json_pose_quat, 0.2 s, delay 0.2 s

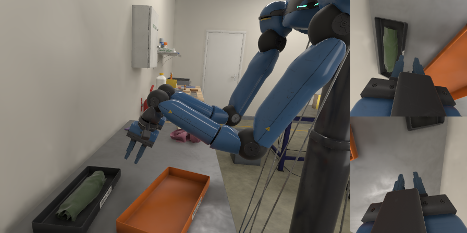R 604 -90 130, 37 -1 -93, 93 -2 37, 27. L 608 108 131, 38 -1 -93, -93 3 -38, 27. Base. Camera 429 819 469, 5 -97 -24, -100 -7 5
{"right": {"position": [0.604, -0.090, 0.130], "rotation": [0.137, 0.701, 0.687, 0.132], "gripper": 0.027}, "left": {"position": [0.608, 0.108, 0.131], "rotation": [0.136, -0.684, 0.704, -0.135], "gripper": 0.027}, "base": [0.000, 0.000, 0.000]}

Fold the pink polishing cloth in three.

{"right": {"position": [0.603, -0.090, 0.130]}, "left": {"position": [0.608, 0.109, 0.131], "rotation": [0.136, -0.684, 0.704, -0.136]}, "base": [0.000, -0.097, -0.008]}
